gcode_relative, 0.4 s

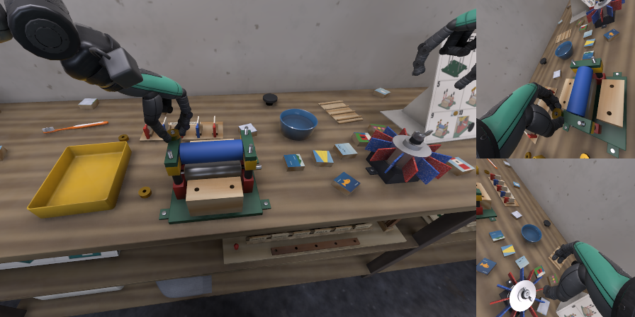R 497 -454 244, 0 0 -100, 91 42 0, 57, tips 15 11 125, 24 82 126, 6 83 126, -10 40 66, -21 40 59. L 484 76 149, 0 2 -100, -70 71 2, 16, tips 16 -32 124, 23 -61 124, 7 -64 125, -10 -43 56, -22 -42 51. Base. Head -7 36. Camera 161 -10 393, 69 -10 -71, -12 -99 2

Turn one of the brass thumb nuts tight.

T1 G91 G1 X0.0 Y0.0 Z0.0 A0.0 B0.0 C0.0 S57.1
T2 G91 G1 X0.2 Y-0.2 Z-1.1 A-0.3 B0.3 C-38.8 S1.1
T2 M100 (thumb) -1.2 4.1 3.1
T2 M100 (index) 0.9 -1.7 0.8
T2 M100 (middle) -0.2 -1.8 1.0
